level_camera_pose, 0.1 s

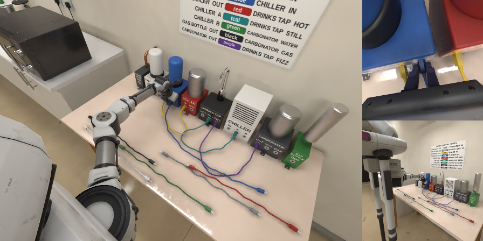R -24 770 808, 25 90 36, 82 0 -58, 18. Base. Camera 829, 3 76 65, 100 -3 0
R494693452525590536582500442018 B500500500

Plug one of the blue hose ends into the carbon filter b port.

R494693452526590536581499442028
